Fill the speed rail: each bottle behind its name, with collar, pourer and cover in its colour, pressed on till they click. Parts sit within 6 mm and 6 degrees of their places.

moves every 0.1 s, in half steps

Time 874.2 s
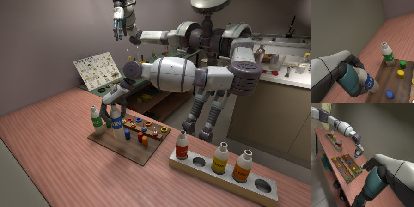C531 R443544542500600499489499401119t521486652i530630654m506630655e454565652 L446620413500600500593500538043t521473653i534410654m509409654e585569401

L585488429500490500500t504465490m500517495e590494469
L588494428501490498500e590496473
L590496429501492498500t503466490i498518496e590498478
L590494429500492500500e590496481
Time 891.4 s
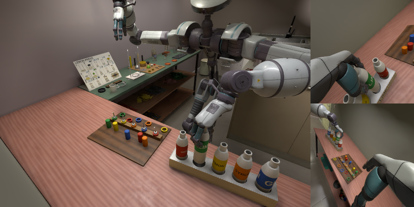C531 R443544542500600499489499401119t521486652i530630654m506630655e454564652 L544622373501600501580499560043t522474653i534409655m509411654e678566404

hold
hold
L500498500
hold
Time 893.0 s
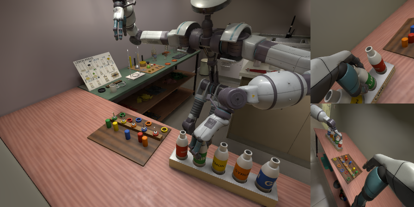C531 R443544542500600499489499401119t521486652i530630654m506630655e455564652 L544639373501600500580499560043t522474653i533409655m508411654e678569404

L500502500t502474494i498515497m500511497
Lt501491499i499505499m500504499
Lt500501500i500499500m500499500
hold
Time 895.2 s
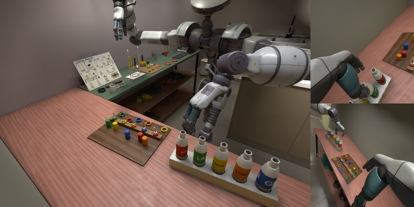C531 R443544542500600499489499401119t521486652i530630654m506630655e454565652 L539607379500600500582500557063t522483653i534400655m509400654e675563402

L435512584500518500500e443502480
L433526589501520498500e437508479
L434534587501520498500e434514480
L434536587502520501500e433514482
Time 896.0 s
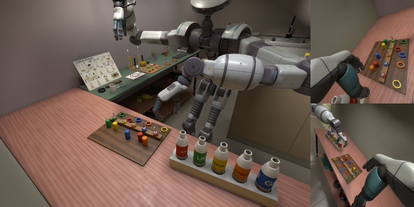C531 R443544542500600500489500401119t521486652i530630654m506630655e454565652 L508620418501600500595499530063t522483653i534400655m509400654e646568394

L432532587499520502500e416520493
L434534586502520501500e416526498
L434534586502520501500e411524502
L433534585500520500500e408522505
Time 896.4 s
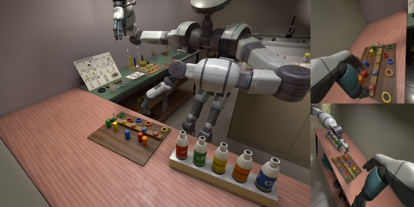C531 R443544542500600500489499401119t521486652i530630654m506630655e454564652 L495626434501600500599499517063t521483653i534400655m509400654e627573393

L432536587499520502500e408524510
L430534586501520503500e408524514
L431534584502520501500
L432534582500520500500
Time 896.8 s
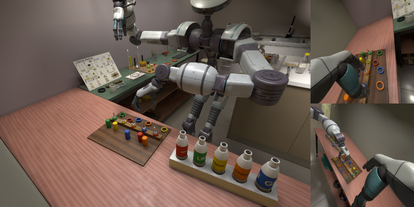C531 R443544542500600500489500401119t521486652i530630654m506630655e454565651 L478635454501600500600499500063t522483653i534400655m509400654e606578396

L429532583499520502500e408524527
L427534582499520502500e408520532
L425534578502520501500e408522536
L422536575502520501500e410522542
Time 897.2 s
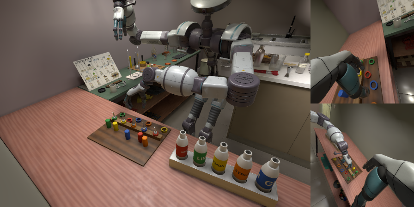C531 R443544542500600500489500401119t521486652i530630654m506630655e454565652 L462642470502600500599498486063t522483653i534400655m509400654e586583402

L417534570499520502500e410522546
L411532561499520502500e411518552
L409538551501518503500e415520553
L411544538501514503500
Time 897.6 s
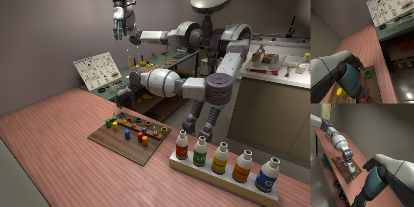C531 R443544542500600500489500401119t521486652i530630654m506630655e454565651 L443650483501600500596499472063t522483653i534400655m509400654e566586413

L423554528499512502500
L451550513
L479540503
L497522496
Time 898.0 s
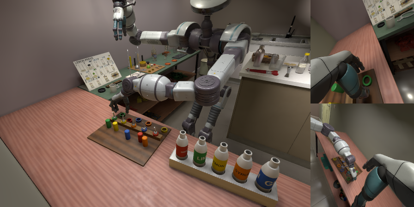C531 R442544542500600499489499401119t521486652i530630654m506630655e454565651 L434660486501600499595499468063t522483653i534400655m509400654e557592421

L501506498
L501500498
hold
L498504499
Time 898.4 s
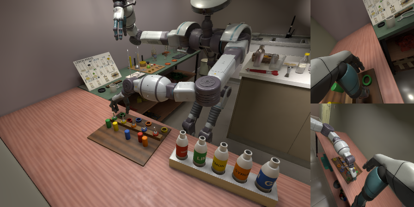C531 R443544542500600499489499401119t521486652i530630654m506630655e454565651 L434660485500600499595499468063t522483653i534400655m509400654e557593421

L499514502
L501528503
L501534503e502512505
L500532500
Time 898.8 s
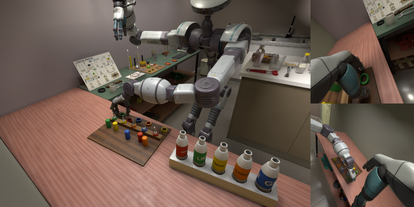C531 R443544542500600499489499401119t521486652i530630654m506630655e454565652 L434666486501600499595499468063t522483653i534400655m509400654e557595422

L500518500
hold
hold
Lt500499500i500502500m500502500
Lt500495500i500505500m500505500
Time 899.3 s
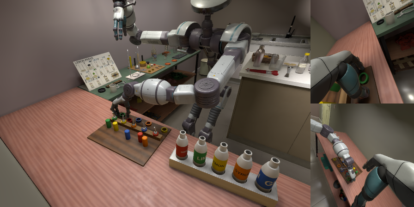C531 R443544542500600499489499401119t521486652i530630654m506630655e454565652 L434667486500600499595500468062t522483653i533401655m509401654e557596422

Lt500492500i500509500m500509500
Lt500489500i500511500m500510500
Lt500489500i500512500m500511500
Lt500490500i500512500m500511500
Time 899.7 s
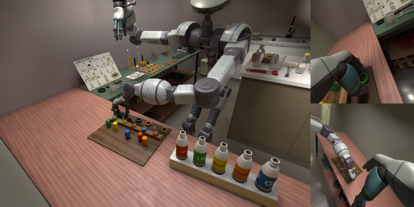C531 R443544542500600499489499401119t521486652i530630654m506630655e454565652 L434667486500600499595499468042t522473653i534411655m509412655e557596422

Lt500490500i500506500m500505500
Lt500501500m500505500
Lt500498499i500503499m500501499
Lt500494498i499506498m500503498
Lt501488497i499507498m500504498
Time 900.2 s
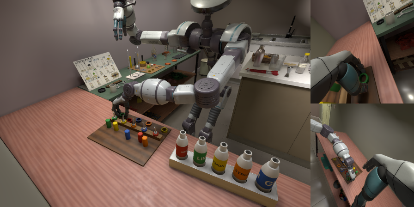C531 R443544542500600499489499401119t521486652i530630654m506630655e454565652 L434667486501600499595499468032t521470653i534417655m509418654e557596422

hold
L498498499t501488498i499507499
L500478500m499504499
L506456496
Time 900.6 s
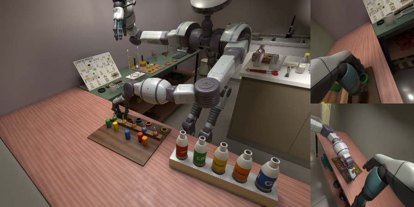C531 R442544542500600499489499401119t521486652i530630654m506630655e454565652 L434664486500600499595499468031t521469653i534417655m509418654e557595422

L527440487500498500500
L554438473501494498500e545466455
L576444464502488501500e565468446
L590456456500484500500e579476441
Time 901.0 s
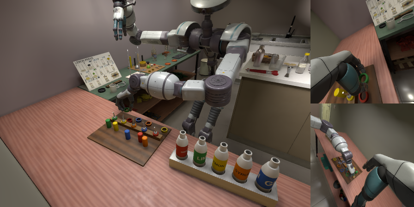C531 R443544542500600499489499401119t521486652i530630654m506630655e455564652 L447652480500600499597500474031t521469653i534417655m508418654e566589414

L591464448501484498500e586482445
L589468444501484498500e588484450
L582466439501484498500e590478454
L583470434501484498500e592480459
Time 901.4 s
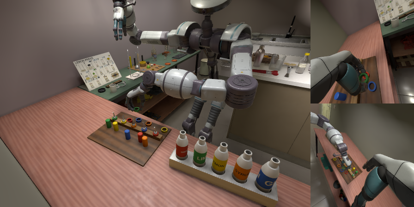C531 R443544542500600499489499401119t521486652i530630654m506630655e454565652 L465645468500600500599500486031t521469653i534417655m508418654e585585403

L580468430501482498500e592478464
L579466428499482497500e592476468
L577468427499484497500e595474472
L575468426501484498500e597474477
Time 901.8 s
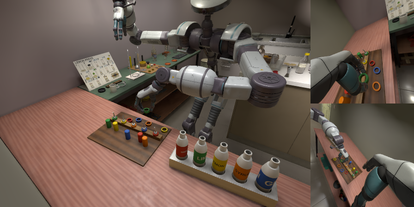C531 R443544542500600499489499401119t521486652i530630654m506630655e455565652 L480639455500600499600500497031t521469653i534417655m508418654e606581396

L574468425501482498500e597474482
L573468422501482498500e595474485
L573466422499484497500e595474490
L573468422499484497500e594476496
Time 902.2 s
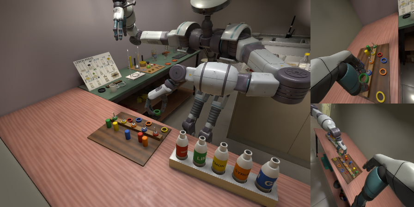C531 R443544542500600499489499401119t521486652i530630654m506630655e454565652 L497632440500600500600500510031t521469653i534417655m508418654e627576393

L568464422500482500500e594472500
L568468422500482500500e592474504
L569468421501484498500
L567466420499484497500
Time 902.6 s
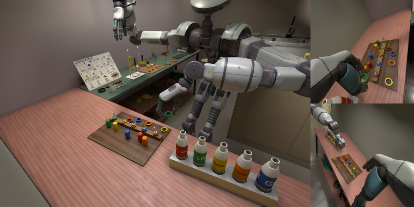C531 R443544542500600499489499401119t521486652i530630654m506630655e455565652 L514624421500600500597500524031t521469653i534417655m508418654e647570395

L566466419499482497500
L566466419500482500500
L564468418500484500500e578478519
L561468414500484500500e566478520
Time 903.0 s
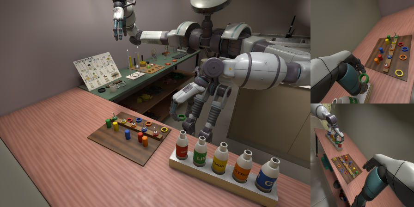C531 R443544542500600499489499401119t521486652i530630654m506630655e454565652 L528616404500600500594500535031t521469653i534417655m508418654e665566398

L554466411498482499500e554482518
L550468409501482498500e547486517
L545472406501484498500
L540480404498484499500
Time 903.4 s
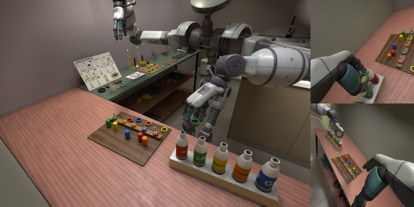C531 R443544542500600499489499401119t521486652i530630654m506630655e455564652 L539610385500600501588499547031t521469653i534417655m508418654e675563402

L532500418498486499500
L523516437
L514528464500496500500
L505530487t502489498i499508498
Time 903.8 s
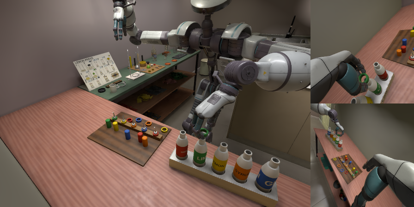C531 R443544542500600499489499401119t521486652i530630654m506630655e455564652 L544614373501600501586499552031t521469653i534417655m508418654e679564404

L501520498
L499508502
hold
hold
